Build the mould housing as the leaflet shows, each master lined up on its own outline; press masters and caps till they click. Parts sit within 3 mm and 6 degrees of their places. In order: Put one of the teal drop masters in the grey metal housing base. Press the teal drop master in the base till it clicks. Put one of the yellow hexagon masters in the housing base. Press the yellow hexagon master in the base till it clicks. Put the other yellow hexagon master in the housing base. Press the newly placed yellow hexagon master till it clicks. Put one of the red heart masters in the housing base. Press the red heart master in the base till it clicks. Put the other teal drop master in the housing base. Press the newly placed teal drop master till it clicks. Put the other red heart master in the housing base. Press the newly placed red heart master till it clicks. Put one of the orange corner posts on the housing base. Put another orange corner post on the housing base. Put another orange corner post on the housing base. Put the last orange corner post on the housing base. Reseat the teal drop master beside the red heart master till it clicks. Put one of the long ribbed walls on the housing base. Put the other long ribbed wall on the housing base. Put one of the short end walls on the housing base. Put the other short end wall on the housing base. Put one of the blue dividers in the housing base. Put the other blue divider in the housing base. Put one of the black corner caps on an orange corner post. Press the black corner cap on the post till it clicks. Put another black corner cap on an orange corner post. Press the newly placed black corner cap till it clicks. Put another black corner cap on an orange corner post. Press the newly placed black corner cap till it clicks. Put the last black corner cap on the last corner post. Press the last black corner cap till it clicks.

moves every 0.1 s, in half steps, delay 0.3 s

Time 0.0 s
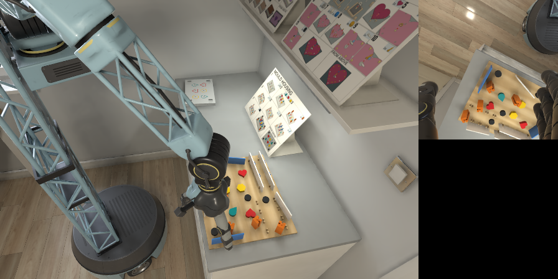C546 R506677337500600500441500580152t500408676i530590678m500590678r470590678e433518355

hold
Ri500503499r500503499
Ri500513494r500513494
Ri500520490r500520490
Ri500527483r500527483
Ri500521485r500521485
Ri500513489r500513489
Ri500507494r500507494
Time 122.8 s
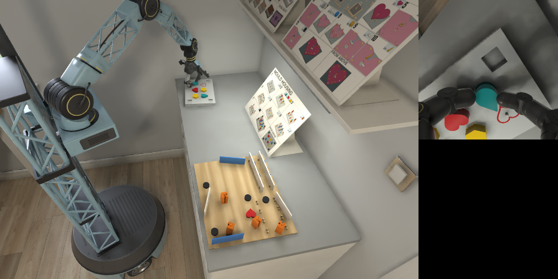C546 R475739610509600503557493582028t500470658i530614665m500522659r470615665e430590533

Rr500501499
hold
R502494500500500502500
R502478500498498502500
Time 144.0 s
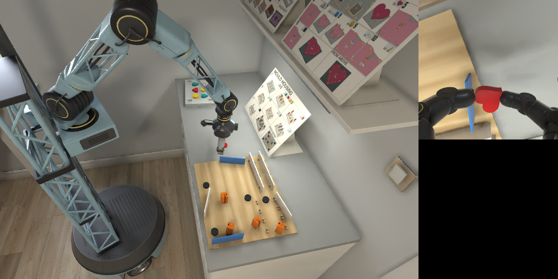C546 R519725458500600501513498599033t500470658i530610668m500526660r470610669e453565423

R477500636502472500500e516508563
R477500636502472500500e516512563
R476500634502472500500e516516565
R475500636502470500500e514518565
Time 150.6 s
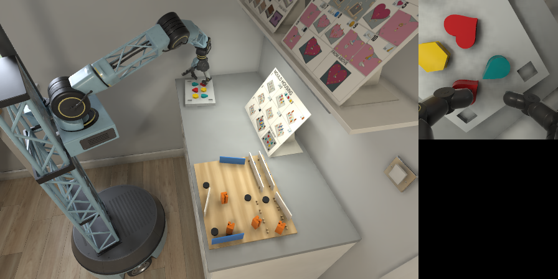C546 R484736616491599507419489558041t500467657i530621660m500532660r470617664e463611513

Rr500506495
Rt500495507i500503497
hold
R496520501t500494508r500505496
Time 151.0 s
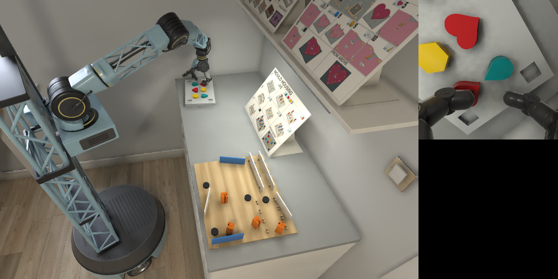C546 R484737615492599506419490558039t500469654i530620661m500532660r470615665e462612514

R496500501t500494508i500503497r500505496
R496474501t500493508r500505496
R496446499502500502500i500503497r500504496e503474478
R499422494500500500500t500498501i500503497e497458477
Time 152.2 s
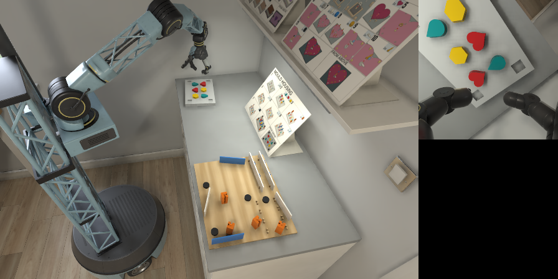C546 R484715611499600501419499558043t500465658i530617664m500532660r470624657e457596510

Ri500505496
Rt500498502m500503502
Rt500487512m500515512
Rt500467520i500502498m500536519
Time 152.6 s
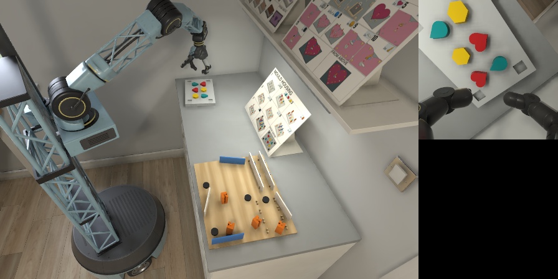C546 R484715611500600500419500558042t500466658i530621661m500532660r470624657e456595510

Rt500451516m500544515
Rt500457506i500503497m500536506
Rt500473499m500524499
Rt500488497
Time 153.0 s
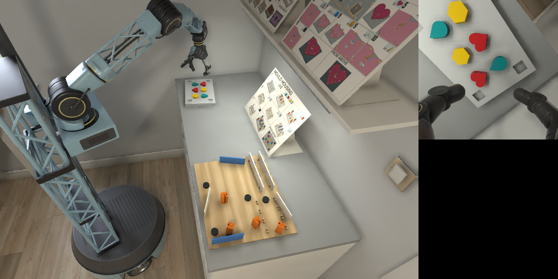C546 R484715611500600500419500558074t500452670i530622659m500550674r470624657e456595510

Ri500504496
Rt500498499
R501498496t500502500i500503497m500496500
R502494490t500506500m500493500
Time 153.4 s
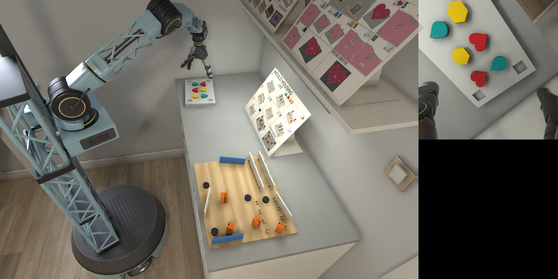C546 R484715611500600500419500558152t500409677i530622659m500590678r470624657e456595510

R504492472500502500500t500509500m500491500
R508494446500506500500t500510499i500503497m500490499
R511500425500508500500t500509499m500490499
R514500413500508502500t500508499m500490499
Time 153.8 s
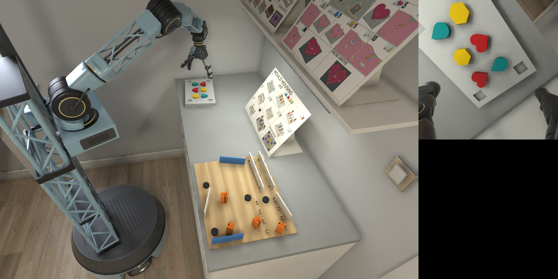C546 R484714610500600500419500558148t500413677i530622660m500585679r470624657e456594510

R515500409500508502500t500507500m500490500
R516498409500508502500t500506500m500490500e511466435
R516500409500508500500t500507500m500489500e509468434
R515500409500508502500t500507499m500489500
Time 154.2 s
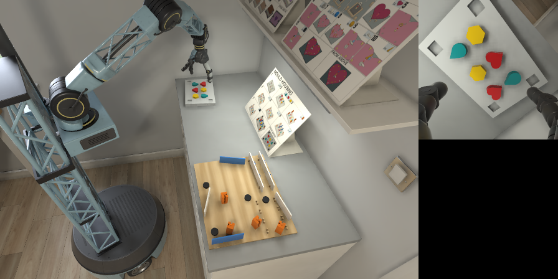C546 R486714595500600500422500562124t500424676i530621660m500571678r470624657e457587500

R514500411500508502500t500508499m500489500
R514498411500508502500t500508500m500489501
R515500409500508500500t500508500m500488500
R515500409500508502500t500509500m500488500
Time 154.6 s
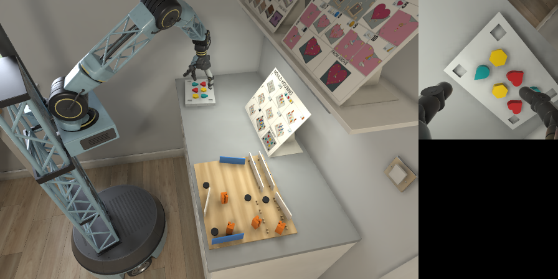C546 R490714577500600501425499566103t500432676i530621660m500558678r470624657e459580487

R515500409500510502500t500510500m500488500
R516500411500510502500t500510500m500489500
R515500409500508500500t500509500m500489500
R515500409500508500500t500509500m500490500
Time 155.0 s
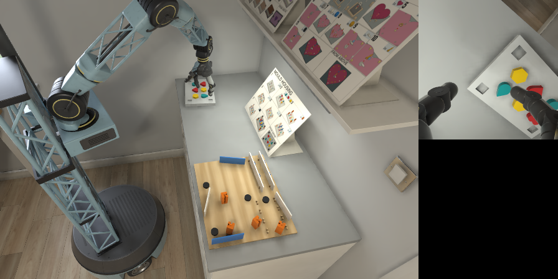C546 R492714558499600501429499571080t500441676i530621660m500544678r470624657e458573475

R515500409500508502500t500510500m500495500e495482441
R514500411500508502500t500512500m500496500e495484441
R515500409500508502500t500512500e492484443
R515498409500508500500t500512500e490482446
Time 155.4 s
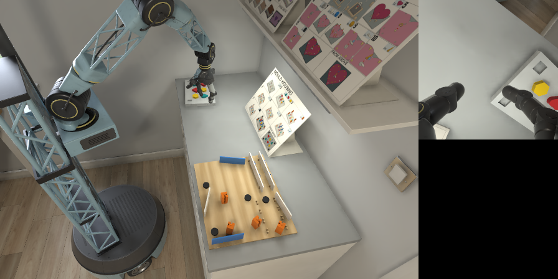C546 R495714542500600502433498574059t500450676i530621660m500533678r470624657e456568464

R514500411500508500500t500501499i500503497m500496499r500499501e490484446
R515500409500508500500t500500499i500502498r500496503e487486448
R516500409500508500500t500503500i500504496m500501500r500501500e487488448
R515498409500510502500m500502501e487490448
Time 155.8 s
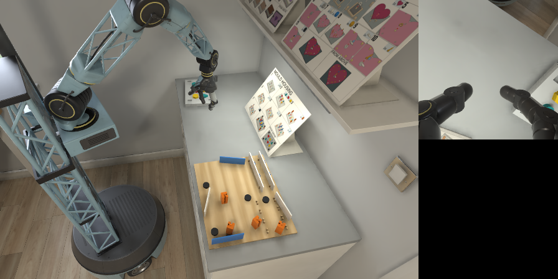C546 R499714522499600502438498578041t500465676i530621660m500529678r470624657e455564452

R514500411500508502500e487492448
R514500411500508500500t500501500m500499500e487492450
R515500409500508500500t500501500i500503497m500497499r500496503e485492449
R515498409500510500500t500502500i500505496m500501500r500499500e485494449
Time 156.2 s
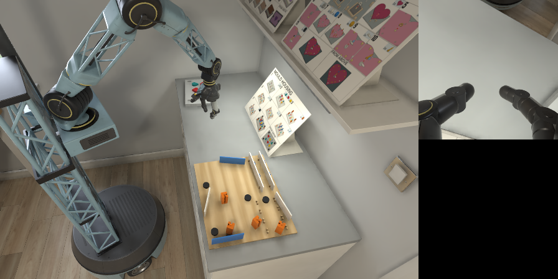C546 R502714504499600503443497582038t500467676i530620661m500528678r470625657e452561441

R515500409500508502500m500501500r500501499
R514500411500508502500
R514500411500508500500i500504496
R514500411498508500500
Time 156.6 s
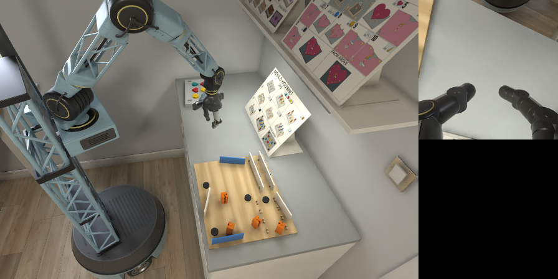C546 R505714485499600503448497585036t500468676i530620661m500527678r470623658e449560430

R513500409498508500500
R515500409500508500500i500504496
R515500409500510500500i500503497
R515500409500510500500
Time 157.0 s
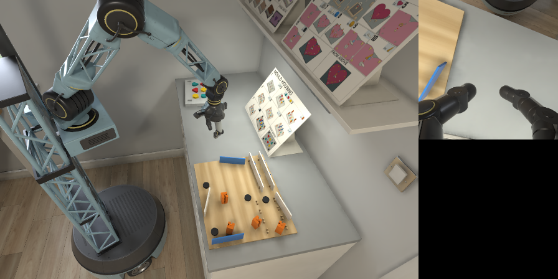C546 R508714467499600503453497588035t500469676i530622660m500528678r470625656e446559420

R512502410500508500500
R512502410500508500500
R515500409500508500500i500503497e487510450
R516500411500508500500
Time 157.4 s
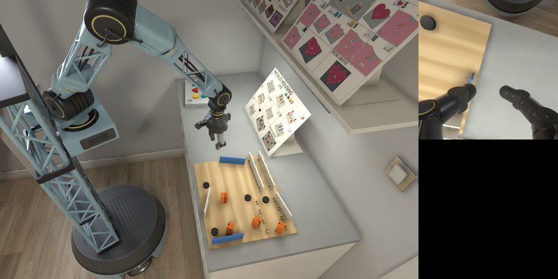C546 R511714449499600504458496591035t500469676i530621660m500528678r470625656e443559411

R514502409500508500500
R514504411500508500500i500503497
R514506411500508500500
R514508411500508500500i500503497
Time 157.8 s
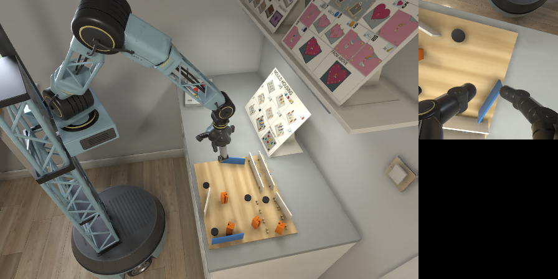C546 R514714431499600504463495593035t500469676i530620661m500528678r470625656e440561401

R515508409500510500500i500503497
R512510410500508500500i500506494
R510510430500506500500
R506506464
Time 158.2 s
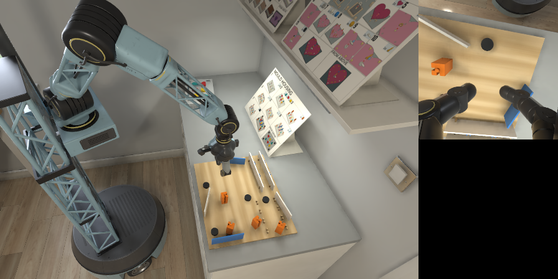C546 R517715415499600505468495595035t500469676i530618663m500528678r470625656e438564392

R502502492
R500500502498500500500
hold
R501500496
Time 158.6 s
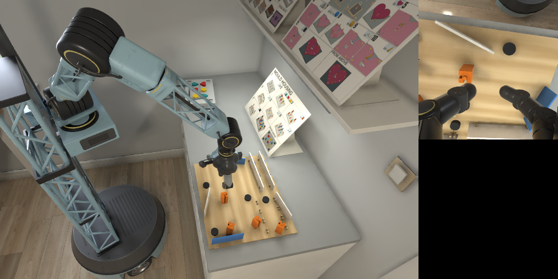C546 R519717401499600506472494596035t500469676i530619662m500528678r470625656e437568386

R505508470500504500500
R509516443500506500500
R510524439500506500500
R507522459e502524474
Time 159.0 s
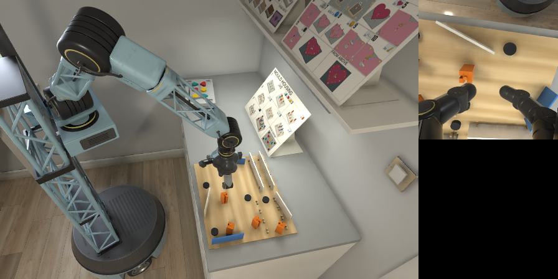C546 R519717401499600505472495596035t500469676i530619662m500528678r470625656e437568386

R502514484
hold
hold
hold
